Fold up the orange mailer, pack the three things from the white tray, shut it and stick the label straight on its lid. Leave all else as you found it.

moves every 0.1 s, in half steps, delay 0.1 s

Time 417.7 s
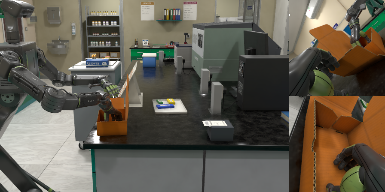C515 R454646648500600500541500591042t515517624i521576625m504572624r487576622l472578610e404584565 L450627722538574445479565573052t515487625i521419625m504420625r488420622l473417610e357601761

hold
L500504500502500501500
L502502494502502501500
L508494469501508496500
L513484441500516492500m500499500r500499500
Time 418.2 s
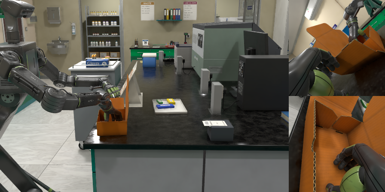C515 R454646648500600499541501591042t515517624i521576625m504572625r487576622l472578610e404584565 L450627721537574445480565574052t515487625i521419625m504420625r488420622l473417610e358601760

L516476426501518490500
L515476421503518488500t500501500i500499500l500499500
L515486419504518486500m500499500r500499500
L516496417502518486500m500498500e538504467
L516506417502516484500
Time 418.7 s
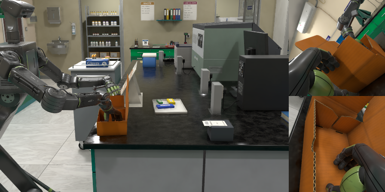C515 R454646648500600499541500591042t515517624i521576625m504572625r487576622l472578610e404584565 L454622700536571440501564577053t515488625i521419625m504419625r488418622l473416610e368602752

L515514421505514483500t500501500i500498500r500499500l500499500
L513522437506510485500
L508528455509506488500t500502500i500497501r500499500
L504532470519500491500r500499500
L501534480529492493500t500500499r500500499l500501500
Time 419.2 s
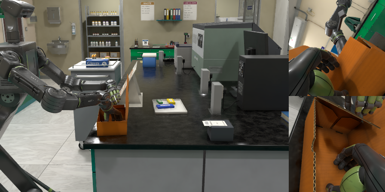C515 R454646648500600499541501591042t515517624i521576625m504572624r487576622l472578610e404584565 L457626683539571441517558580056t515489625i520417626m504418625r488417622l473415610e373605745

L497534487532486496500t500499500i501500500r500501500
L494534490533484499500t500497500i501503500m500503500r500503500l500503500
L493530494533484499500t500494500i500501500m500502500r500504500l500504500
L495526497533484499500t500492500i500502500
L494522498533484500500t500492500i500503500m500502500r500503500l500503500e505480520
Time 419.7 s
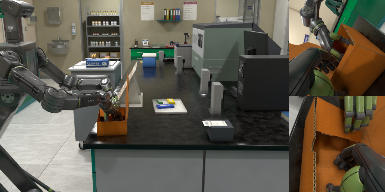C515 R454646648500600500541500591042t515517624i521576625m504572625r487576622l472578610e404584565 L456634681547583470507530595052t515486624i521417626m504419625r488420621l473419610e370603750

L496520501531484502500i500505500r500503500e510480515
L497518503526486503500t501496499i500505499m500503499r500503500l500503500
L497514503520490503500t501495499i500505500m500504500r500504500l500504500
L498512506513494499500t500495499m500504500r500504500
L500512506505498497500i501503500m500503500l500503500
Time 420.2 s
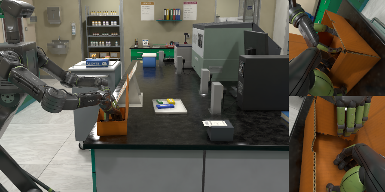C515 R454646648500600500541500591042t515517624i521576625m504572625r487576622l472578610e404584565 L455638682548587497494507600040t515478624i520421625m504424625r488425621l473424610e372600752

L500512508501500496500t500496500i501504500m500503500r500503500l500503500
L500508508499500496500m500503500
L500504508501500496500t500497500i500504500m500503500r500503500l500503500
L500504506501500496500t500497500i500505500m500503500r500503500l500503500
L499502504501500496500t500496499i500506499m500504499
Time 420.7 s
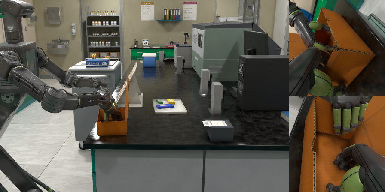C515 R454646648500600500541500591042t515517624i521576625m504572625r487576622l472578610e404584565 L454639684552586498494506600032t515473624i521423626m504427625r488430621l473428610e370600753

Ri500497500 L499500504501500496500t500495499i500507499m500504499r500502500l500502500
L501502504499500496500t500494499i500507499m500504500r500502500l500502500
L500504506499500496500t501494499i500507499m500504500
Lt501494499i500507499m500504500r500502500l499502500
L501504502501500498500t501493499i500508499m500505499r500503500l499503500
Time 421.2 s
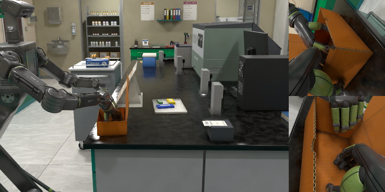C515 R454646648500600500541500591042t515517624i521576625m504572625r487576622l472578610e404584565 L454639685555584498494506600020t516465622i521429625m504431625r488433621l473431610e368600754

Lt500493498i500508498m500505498l500503500
Lt500492497i499509498m500506498r500503500l500503500
Lt501490497i499509498m500506499l500503500
L502500501t501490497i499509498m500506499
L501496502t501489496i500509498r500502499
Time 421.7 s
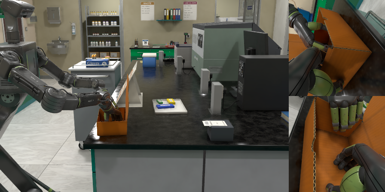C515 R454646648500600500541500591042t515517624i521576625m504572625r487576622l472578610e404584565 L454639685555583498494506600015t516463622i521432625m504434625r488436622l472435610e368601754

L501494504t502487495i500510498m500507498r500503499l500501500
L501492504t502486495i500511498
Lt501485494i499512497m500508497
L501492502t501484494i499513496m500509497l500501500
Lt501483493i499514496l500502500
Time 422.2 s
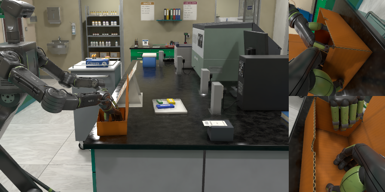C515 R454646648500600500541500591042t515517624i521576625m504572625r487576622l472578610e404584565 L454639686555583498494506600013t516462622i521433625m504435626r488437621l472437610e368600755

Lt501482493m501509497r500503499
Lt501480492i500514496m501510497
Lt501479491i500515495m501510496
L503498503500500494500t501478490i499516495m500511496l500501500
L504502501501500488500t501480491i499515495
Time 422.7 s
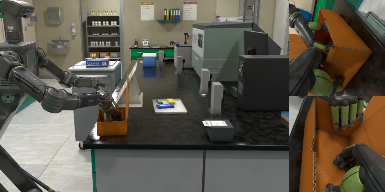C515 R454646648500600500541500591042t515517624i521576625m504572625r487576622l472578610e404584565 L454639686555583498495506600011t517461622i521434625m504436626r487437621l472439610e368600755

L506508502501498482500t500483492i499513496m500510496
L510512501501498480500t500484494i500512497m501509497
L510516501501500480500t500486494i500511497
L512520501501500480500t500486495m500508497r500502500
Rt500504500 L510522501502498484500t500487495i499509498
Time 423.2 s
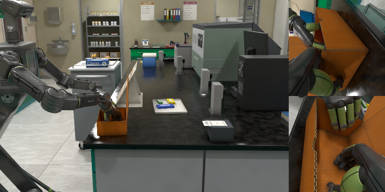C515 R454646649500600500541500591035t515523623i521575624m504572624r487576622l472578610e404584565 L455640686569573499496505600010t515461622i521436625m505437626r487438621l473439610e363603755

Rt500500501i500499501m500502501 Li499508498
Rt500497502i500500501 L506520500501500498500t502487496m500506498
L506526500501500496500i500506498r501502499
Rt500495501m500502500 L506532500i500508498
Rm500502500 L506540500503498497500t502487495i500507498
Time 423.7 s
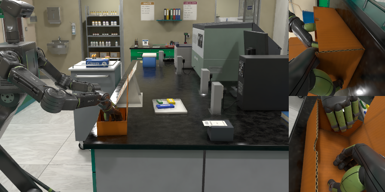C515 R454646649501600500541499591032t515526623i521574625m504572625r487576622l472578610e403584565 L456640686573569500495506600009t515462623i521438624m504439625r488439621l473439610e362604755

Rt500494501 L506546500503498495500
L506552500504500493500
L506552500
Rt500494501
hold
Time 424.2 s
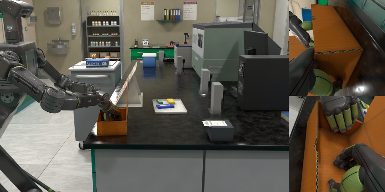C515 R453646649501600501541499591033t515526623i521574625m504574625r487576622l472578610e403584565 L456641686573568502493505600005t513463623i521443623m504442624r488440620l473439610e362605753

hold
hold
L502546499504506493500t502493498i500501500m500501500
L501542498506506493500t500499500i500499500m500500501
L500524500503508497500t500502500i500498500m500497500r500498500l500498500
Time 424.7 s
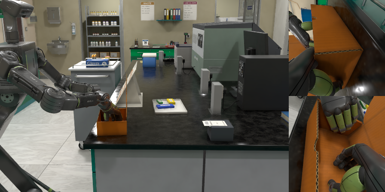C515 R454646649501600501541499591033t515525623i521574625m504574625r487576622l472578610e403585565 L456641685573569502494504600007t513464623i521443623m504442624r488440620l473439610e363605753

L499504502499508502500t500503500i500495500m500495500r500495500l500495500
Rm500501501 L498478501497506510500t501508500i500492501m500490500r500492501l500492500
R494532490 L491454502495504519500t502510501i500492502r500493501l500492500
L482442497495502528500t502508501i500494502m500494501r499495501l500493500
L478440498498498532500i500496501
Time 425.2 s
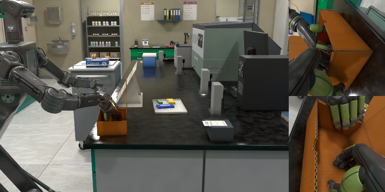C515 R454646649500600501541499591034t516524623i521573625m504573625r487576622l472578610e403584565 L453633685560580497497506600027t514475624i521433625m504432625r488431621l473430610e368599757

L480444499497496534500
L484448504496494532500t500505500i500494500m500495500r500495500l500495500
L494452540485494525500t500508500i500491500m500491500r500491500l500492500
L504456578477492517500
L514458595472490513500m500496500
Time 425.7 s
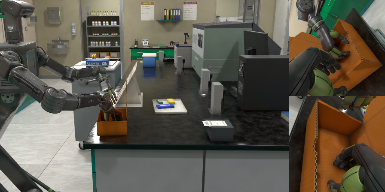C515 R454646649500600501541499591034t516524623i521573625m504573625r487576622l472578610e403584565 L449619694538592491489515598043t514482624i521424625m504423625r487423622l473421610e369591762

L523460593472490513500
L540466583472490513500
L559474574474490514500
L578486564474490514500
L588498552474490514500
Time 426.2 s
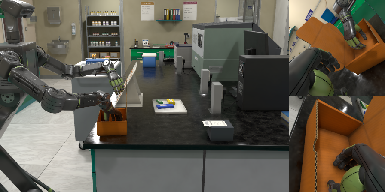C515 R454646649501600501541499591034t516524623i521573625m504573625r487576622l472578610e403584565 L461610715529591469477538589046t514483624i521422625m504422625r487422622l473420610e373588762

L577514522477490510500
L562524492481492507500
L543534456488494505500
L528536433495496505500
L513528452
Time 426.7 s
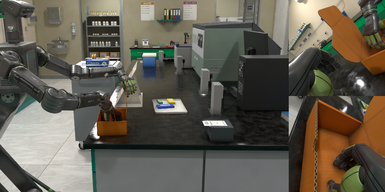C515 R454646649500600501541499591034t516524623i521572625m504573625r487576622l472578610e403584565 L476616710524586456469550581046t514483624i521422625m504422625r487422622l473420610e386588748

L505510483
L501504498
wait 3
L500502500
hold
hold
L472502490497494505500
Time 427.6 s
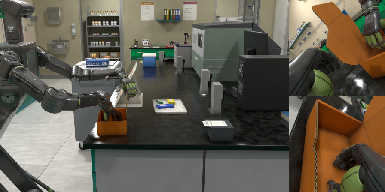C515 R454646649500600501541499591034t516524623i521573625m504573625r487576622l472578610e403584565 L476617708524587456468550581046t514483624i521422625m504422625r487422622l473420610e386589747

L443502481496488509500
L435504481498482508500e422530554
L439504480499478504500e422520552
L443508472500472500500e422516545
L446508461500468500500
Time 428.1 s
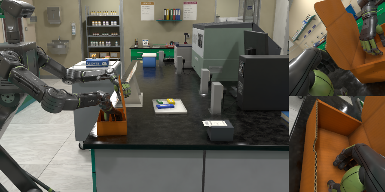C515 R454646649500600501541499591034t516524623i521572625m504573625r487576622l472578610e403584565 L463618704527587459453549573046t514483624i520422625m504422625r487422622l473420610e366596760

L455504451500468500500
L467502444500468500500
L480496437500470500500
L492492436501470498500e494556451
L508490438501468498500i501499500e501578419
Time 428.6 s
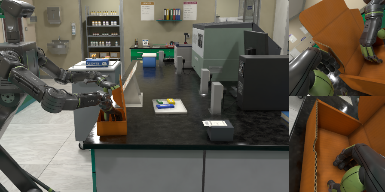C515 R454646649500600501541499591034t516524623i521572625m504573625r487576622l472578610e403584565 L454617691538587469434549556046t514483624i520423625m504422625r487422622l473420610e358601760

L523488444500464500500
L534488449500462500500i501498500
L542492457502462501500i501497501
L545496464502462501500
L547498471502462499500i500499500m501497500
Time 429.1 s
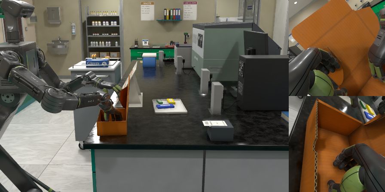C515 R454646649500600501541499591034t516524623i521573625m504573625r487576622l472578610e403584565 L461614678547587482419550531046t515484624i522422626m504424625r487422622l473420610e363616733

L545502479502462501500i500500499e525514414
L539506486502466501500i499501500e529502437
L507500496501480502500m500496501e519492491
L458488512503504505500
L432484530504524509500m500496501
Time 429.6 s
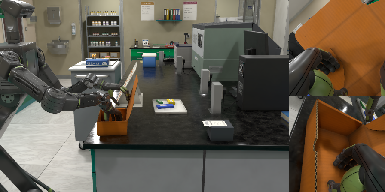C515 R454646649500600501541499591034t516525623i521573625m504573625r487576622l472578610e403584565 L466613675549587495413549509046t515484624i521422626m505423625r487422622l473420610e367617725

L437494541503532513500
L454500548504534516500m499500500
L468502550504534516500m499502499
L478500550505534514500
L484500552507532514500m500501500
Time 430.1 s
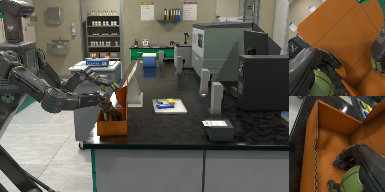C515 R454646649500600501541499591034t516524623i521573625m504573625r487576622l472578610e403584565 L452612686536592486415538536047t515484624i521423626m504421625r487422622l473420610e362609749

L490498539506524510500
L497500518501512504500
L501502504499504502500
hold
hold
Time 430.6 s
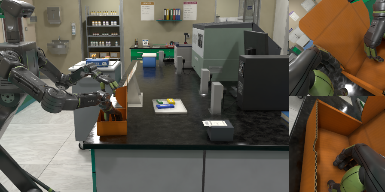C515 R454646649500600501541499591034t516524623i521573625m504573625r487576622l472578610e403584565 L450611693528594484419533549046t515484624i521423626m504422625r487422622l473420610e362603756

hold
R492524490t499495502i500503501m500502501 L459508489t501498500i500502499m500501499r500503500l500502500
R492512490t499492502i500505501m500505501r500502500l500503500 L421514477t501491499i500506499m500503499
R492494492t499489501i500507500m500507500r500505500l500505500 L425514463502504501500t501497500i500503500m500501500
R494470492t500492501i500503500m500503500r500502500l500502500 L451512452503508503500t501491499i500505500m500503500
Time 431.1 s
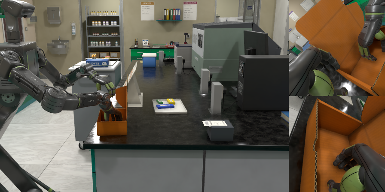C515 R453646648500600500541500591040t515521624i521576626m504576625r487577622l472579610e403584564 L439613690528595484419533549039t515479624i521426625m504424625r487424622l473422610e355606757

R496430491505496497500 L486514436506518508500t499503501i500498501m500501501
R493406480512492495500 L512516424512528509500i500498500
R492406459514492493500 L527522422514532510500t499505501
R493414440516492494500 L533528424513532512500
R497426425516492494500e462464432 L532536428511534511500t500501500
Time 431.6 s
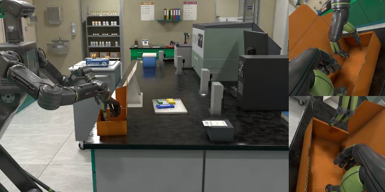C515 R452625642503600508537492593047t515515625i521578625m504578625r487578622l472580610e399576551 L440618671517598488430521568041t515481625i521425625m504425626r487424622l473422610e372605745

R502436416514492493500 L528544433511534511500
R508446409514492495500 L525556445512532509500
R513456406514492495500 L525566459512532509500
R523464405516492494500 L524576486512530509500
R533470405514492493500 L521576508510526509500
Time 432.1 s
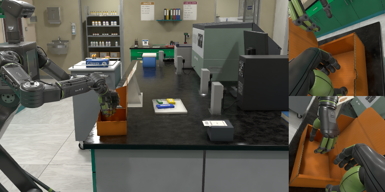C515 R455609618508597522529477593047t515515625i521578625m504578625r487578622l472580610e387570537 L447633656504600497454505589041t515481625i521425625m504425626r487424622l473422610e385602731

R550476412514492493500 L511566511505516505500
R564484422514492493500 L503550505
R576498439514492493500 L498538501
R584510458512494493500e561506558 L497528503501500498500
R577526489510494494500 L497530505
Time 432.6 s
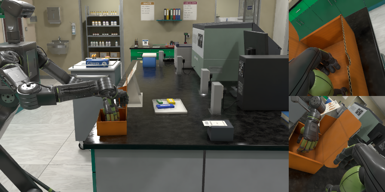C515 R472605597511592537520462590047t515515625i521577625m504578625r487578622l472580610e394573544 L450644657501600500463500593042t515483624i521426625m504426625r487424622l473422610e385603729

R567540522510494494500 Lt500498500
R544554553510494494500 Li501498500m500498500
R523556570510494492500 Lt500497500
R509538550507498496500 Lt499496500
R503518519502500499500 Lt499498500
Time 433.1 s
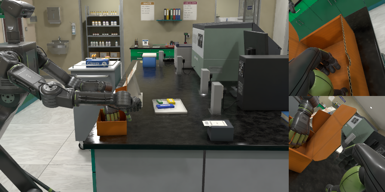C515 R483617608513587547512451586047t515515625i521577625m504578625r487578622l472580610e405578562 L450644657501600500463500593043t516483624i521426625m504425625r487424622l473422610e386603728

L495530505t499494500i500501500m500501500
Lt500490499i499504500m500502500
R498502499 Lt500487499i499505500m500503500
R477504502501506504500 Lt500488499
R452504508502514509500 Lm500501500
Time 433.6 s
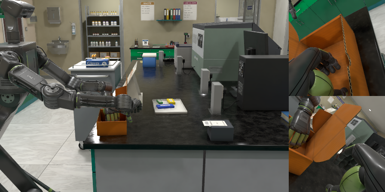C515 R483618609513587548513451586047t515515625i521577625m504578625r487578622l472580610e402580559 L450644657501600500463500593041t516483624i521426625m504428625r487424622l473422610e386603728

R438506508501522511500e425518416 Lt500491499i500503500m500499500
R434508507502528507500e417506416 Lt500493499i500502500
R434508514501534502500 Lt500494500i500501500m500498500
R437508527500536500500 Lt500495500
R443506535500532500500
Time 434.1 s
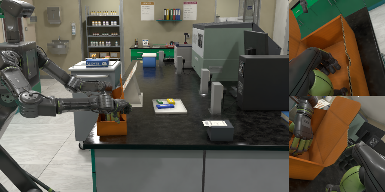C515 R467619610521588543538452579047t515515625i520577625m504578625r487578622l472580610e382581538 L450644657501600500463500593042t516484624i521427625m504426625r487424622l473422610e386602728

R462504535502524501500i501501500
R475502533502520501500 Lt500493499i500501500
R481502532500518500500 Lt500492499
R484500531500516500500 Lm500501500
R490498528500512500500 Lt500490499i500502500
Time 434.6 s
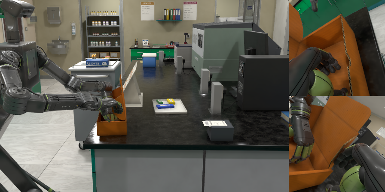C515 R459619618531587538554451568047t515515625i521577625m504578625r487578622l472580610e379573532 L450645657501600500463500593043t516484624i521427625m504426625r487424622l473422610e386602728

R494496530500510500500i501502500 Lt500489499i500503500
R497498528500510500500
R499498527500512500500
R500498525500512500500 Lt500490499
R508496533498518499500
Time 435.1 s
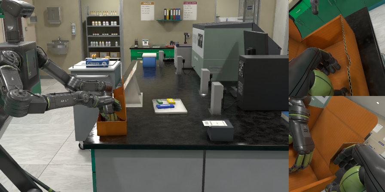C515 R457618625535587535562451561047t515515625i521577625m504578625r487578622l472580610e378582536 L450645657501600500463500593042t516484624i521426625m504427625r487424622l473422610e386602728

R516492548498528501500e512574555 Lt500491500i500502500
R527490553500534500500i501502501e520578574
R537492547500538500500e524572583 Lt500492500
R541496540498538499500
R543500534498538499500i499500500 Lt500493499i500502500m500499500
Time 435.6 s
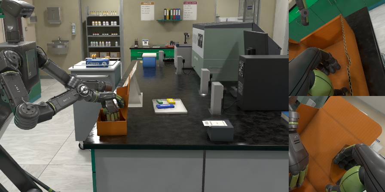C515 R463615636543587524577451541047t515515625i522579626m504576625r487578622l472580610e382601554 L450644657501600500463500593042t516483624i521426625m504427625r487424622l473422610e386602728

R543504526498536499500i499499500 Lt500494500i500501500
R538506520500534500500m500503501
R501500502499518504500m500504501
R452488479496494507500
R435486458496476509500i500500499 Lt499493499i500502500
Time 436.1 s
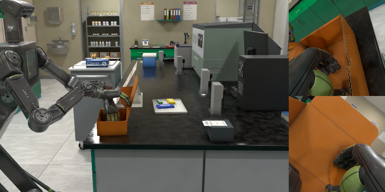C515 R468614639546588512585452522047t515515625i521578626m504577625r487578622l472580610e384607564 L450644657501600500463500593042t516483624i521426625m504426625r487424622l473422610e386602728

R443494450495468511500m500503500
R462500449494466515500m500500499
R475502448494466515500m500499499 Li500502500
R485500446492468514500m500498500 Lt500491500i500503500m500501500
R492500446493468513500t500502499i500499500m500499500r500498500
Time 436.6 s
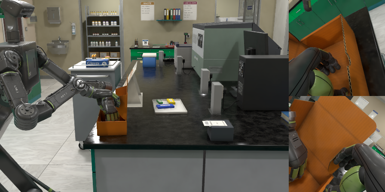C515 R455612626532593519579463548048t515515625i521578625m504579625r487578622l472580610e378591542 L450645657501600500463500593042t516483624i521426625m504426625r487424622l473422610e386602728

R504474453496478509500t500506499i500495500m500496500r500495500l500497500 Lt500490499
R516436463t500505500m500495500r500495500 Lt500491499
R523414475500504500500t500504500i500496500l500497500 Lt500492499i500502500
R523408485501514498500i500499500m500499500l500496500e527462499 Lt500493499m500499500
R518410503501518498500t500512497i500494499m500497499e538472512 Lt500494500i500501500
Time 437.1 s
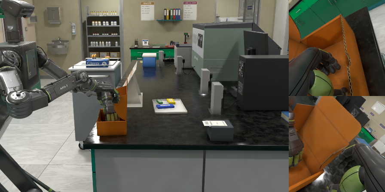C515 R458598616526595519576467557037t516521624i521573625m504574625r487573622l472577610e381577536 L450644657501600500463500593042t516483624i521426625m504427625r487424622l473422610e386602728

R515410521501518498500t500505499i500498500m500499500
R518416540501518498500t500511498i500494499m500496499 Lt500493500
R521424553501518498500t499494502i500502501m500500501 Lt500492499i500502500m500501500
R530438568501518498500i500503501
R540458577501520498500
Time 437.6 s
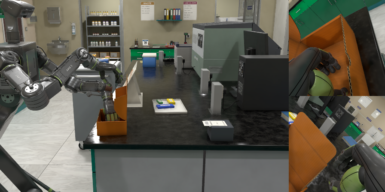C515 R463574625531594516584465542028t515527624i521569625m504571625r487573622l472574610e399573549 L450644657501600500463500593042t516483624i521426625m504426625r487424622l473422610e386603728

R546478583501520496500
R550494584501518496500
R537500564501512498500
R517502529
R503502503501502498500
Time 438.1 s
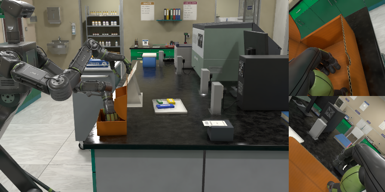C515 R474569644534593511589464529035t514522625i521572626m504572626r487573622l472574610e411571569 L450645657501600500463501593042t516483624i521426625m504427625r487424622l473422610e386603728

R501504496 L495530505
hold
hold
hold
R516512500500502500500t501502500i500499500m500499500r500497500l500498500
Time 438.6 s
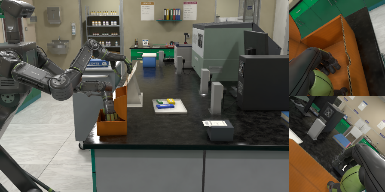C515 R474569644535593511589463529035t514522625i521572626m504572626r487573622l472574610e411571569 L450645657501600500463501593042t516483624i521426625m504427625r487424622l473422610e386603728

R531520502500504500500t501506500i500494500m500495500r500494500l500496500
R522526502500506500500l500496500
R508528502500506500500t500505500i500494500m500494500r500494500l500495500
R500530500500506500500t500505500i500494500m500494500r500494500l500495500
R500530500500506500500i500494500m500494500r500494500l500495500
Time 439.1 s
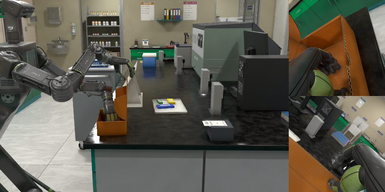C515 R478576644535593509590464524020t515529625i521564626m504565626r487565622l472568610e411574571 L450645657501600500463501593042t516483624i521426625m504427625r487424622l473422610e386603728

R500522500t500504500i500494500m500494500r500494500l500494500
R499516502500502500500t500505500i500494500m500494500r500494500l500494500e499500498
R500512500t499505500i500494500m500494500r500494500l500494500
R501508498t500505500i500494500m500494500r500494500l500494500
R500508500t500505500i500493500m500494500r500494500l500494500
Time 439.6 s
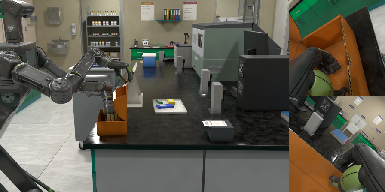C515 R478580644536593508590463522004t515536625i521555626m504555626r487555622l472559610e410575570 L450645657501600500463501593042t516483624i521426625m504427625r487424622l473422610e386603728

R498506499501500498500t500501499i500497499m500499499r500493500l500492499
R480508499503500490500t500507497i500495497m500499498
R462514496506498479500t501514494i499492496m500499498
R466520495508496471500t502518493i499491496m500497498
R482526497509494467500t502515495i499490496r501498499
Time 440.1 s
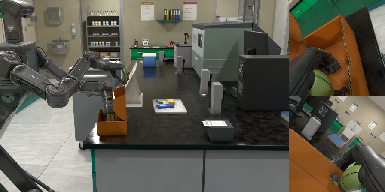C515 R472580644549586512584450522000t515540623i521555625m504553624r487550622l472552609e405581565 L450645657501600500463501593042t516483624i521426625m504427625r487424622l473422610e386603728

R494536498511494466500t501513496i499489496l501499500
R500548500511494466500t501512496m500497499r501497498
R504558501511494468500t501512495i499488496r501498498l501499500
R508564500511494468500
R510564501511494468500e441562497
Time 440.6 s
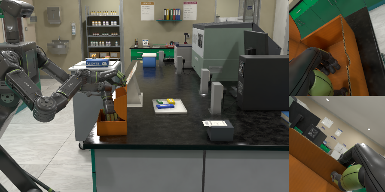C515 R472586644574563524560422519000t516545621i521558627m504555625r487552623l472552610e392596559 L450645657501600500463501593042t515483624i521426625m504427625r487424622l473422610e386603728

R512566501513494468500e441564511
R512562501512496470500e438570525
R510556501512496472500t501512496i500488496m501495498r500496498e440568538
R511554499511496474500i500490496e453552537
R513556499511496476500e474530526
